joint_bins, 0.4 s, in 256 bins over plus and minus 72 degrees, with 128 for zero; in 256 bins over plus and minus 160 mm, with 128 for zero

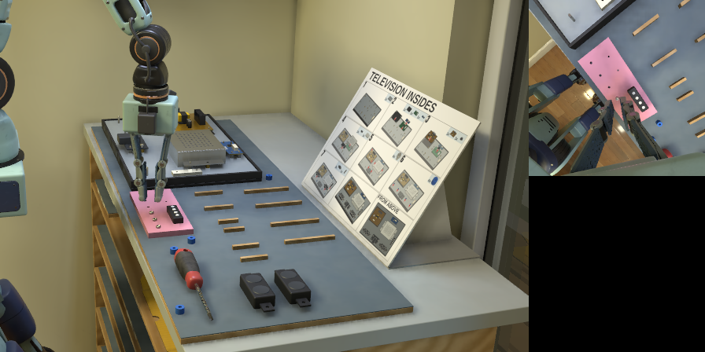R joints -23 13 -34 139 14 31 -92, 331 -44 73, 0 1 -100, 94 -35 -1, 17. Torso joints 397. Base. Camera 53 -1458 644, 32 88 -35, 95 -32 4

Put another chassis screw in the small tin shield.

129 130 129 128 130 127 126 31 128 128 128 128
